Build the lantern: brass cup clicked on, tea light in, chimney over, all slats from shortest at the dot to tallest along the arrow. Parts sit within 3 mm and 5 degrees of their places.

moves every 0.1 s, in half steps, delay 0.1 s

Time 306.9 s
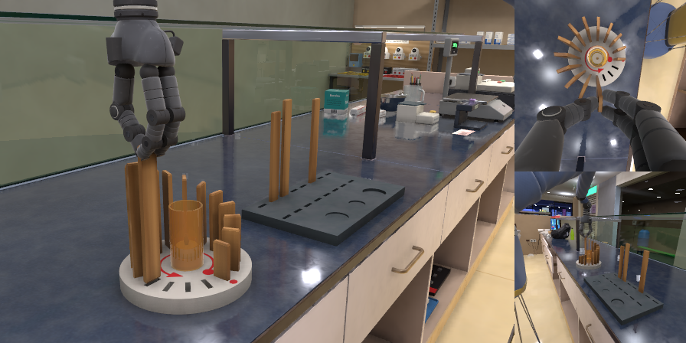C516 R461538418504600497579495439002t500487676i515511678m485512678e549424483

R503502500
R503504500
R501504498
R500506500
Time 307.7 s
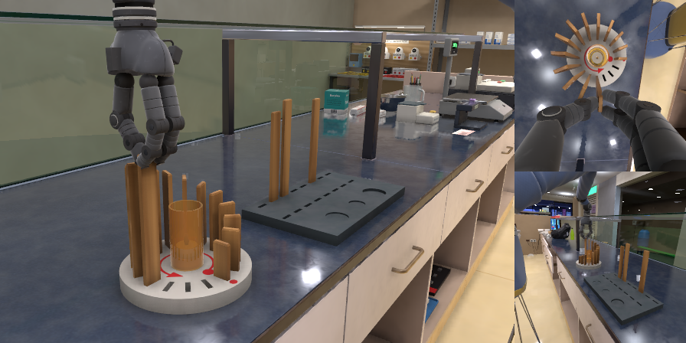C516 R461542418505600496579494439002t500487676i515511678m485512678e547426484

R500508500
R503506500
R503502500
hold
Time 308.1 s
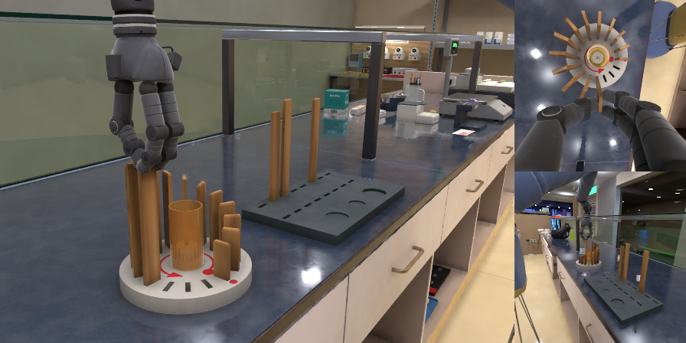C516 R461544418505600496579494439002t500487676i515511678m485512678e547428484

hold
Rt500511496i500491497m500491497
R501496498t500502499i500498499m500498499
R501494498t500499500i500501500m500501500
R501492496
R499488494t500499500i500501500m500501500
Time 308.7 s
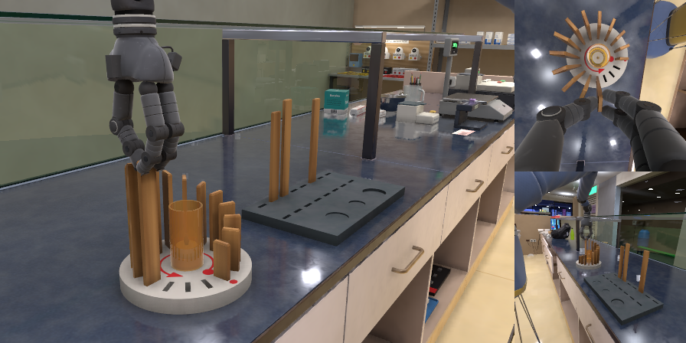C516 R460544418505600496579494439005t500485676i515512678m485513678e547428484

R499486494t500498500i500502500m500502500
R501482496498500499500t500492500i500509500m500508500
R501478496t500492500i500508500
R501472498t500495500
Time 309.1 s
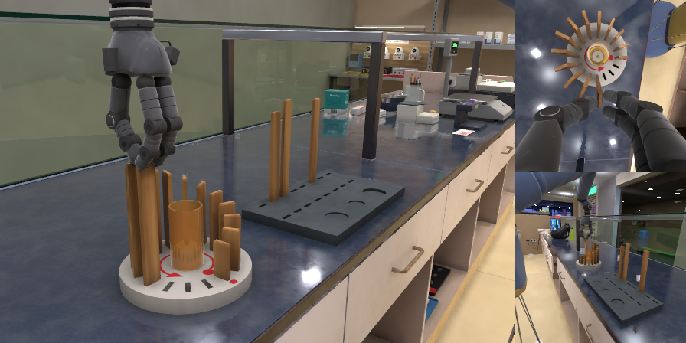C516 R460541417505600496579493439011t500482676i515515678m485516678e547427483

R503470502m500502500
R512468521
R525470544e521472537
R538476568
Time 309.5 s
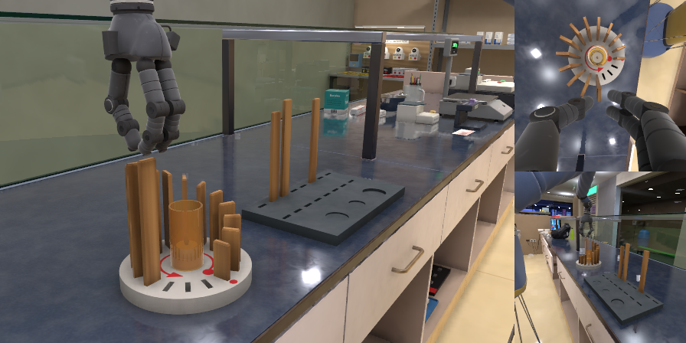C516 R461535419505600496579493439022t500477677i515521678m485521678e549423484

R545484585
R550490593
R550492593501498498500
R549492590e542482576
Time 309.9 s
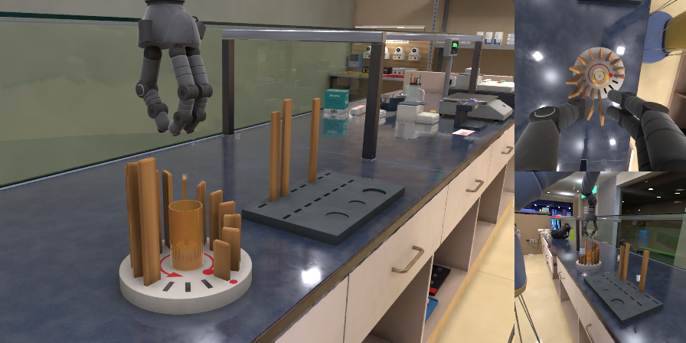C516 R471532440505600495579493439022t500477677i515522678m485521678e560416507

R547492589e545482573
R547494589e546486571
R547494589502500501500
R547494589502498501500
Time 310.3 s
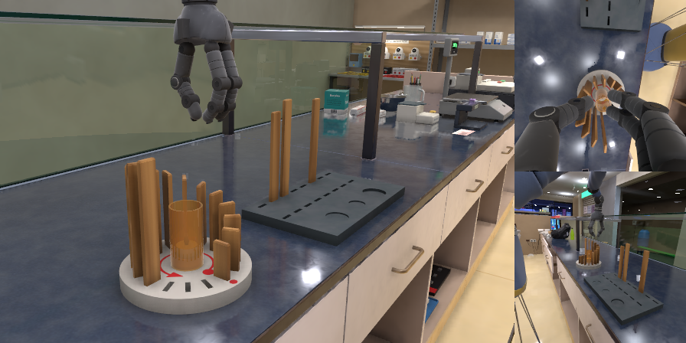C516 R480531458505600496580494440022t500477677i515522678m485521678e568413520

R547494589
R547494589e550490557
R546494588
R546492588503500500500
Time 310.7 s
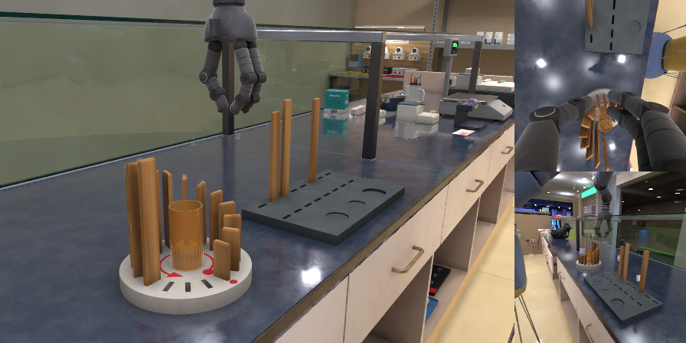C516 R491530479504600496580494441022t500477677i515522678m485521678e581410536

R547494589503498500500
R547494589e558496550
R549496590e559496548
R549498588e557500547
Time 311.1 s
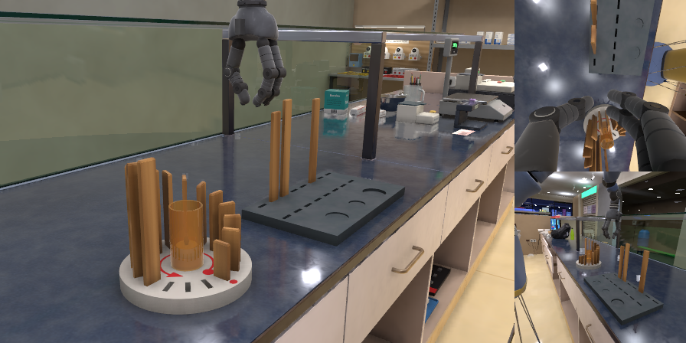C516 R502529499504600496581495441022t500477677i515522678m485521678e595409549

R544500584e554502545
R539504574
R532510556e530522541
R517514531e509534536
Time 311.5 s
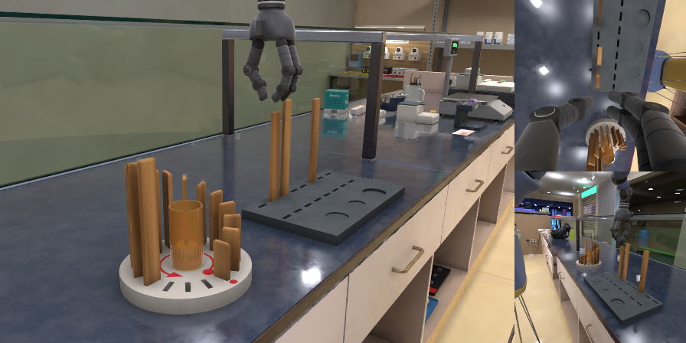C516 R512530518504600496581495441022t500477677i515522678m485521678e608409559

R506516509e494532525
R501510498e492520511
Re495508504
hold
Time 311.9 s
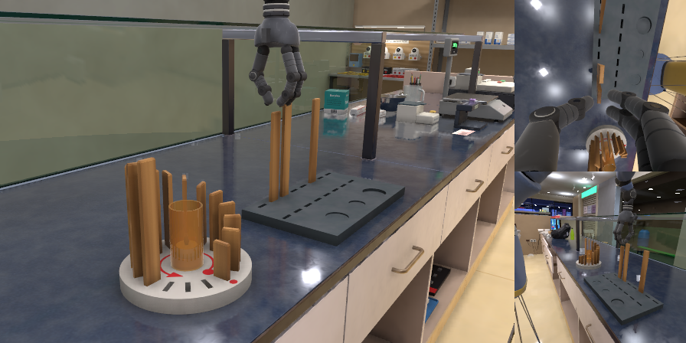C516 R514533523504600497581495441022t500477677i515522678m485521678e610414565

hold
hold
R500498497500498500500
hold
